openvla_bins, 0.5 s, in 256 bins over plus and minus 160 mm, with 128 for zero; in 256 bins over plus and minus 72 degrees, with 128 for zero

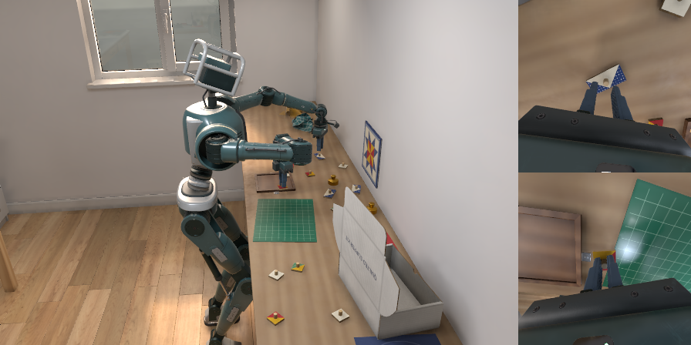R 108 51 2077, 3 90 43, 41 39 -83, 10. L 329 -135 2475, 4 90 44, -44 41 -80, 25. Base. Camera 1026, -3 -90 -44

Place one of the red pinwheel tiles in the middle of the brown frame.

121 96 206 128 141 134 0 128 128 128 128 128 128 59 128 128 128
